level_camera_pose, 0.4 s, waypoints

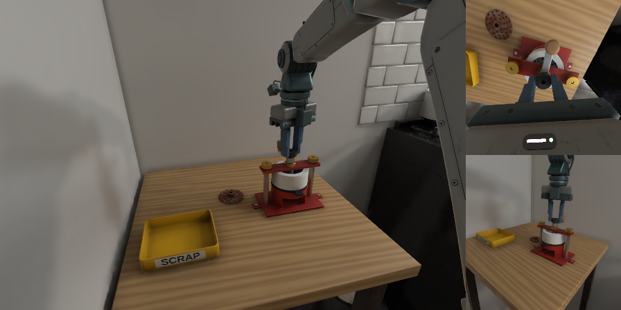R 142 248 577, 0 100 0, 85 0 53, 29. Camera 407, -1 41 91, 100 4 0
R535562394500600500585500553029

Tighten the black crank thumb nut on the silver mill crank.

R536562394501600500592499461021
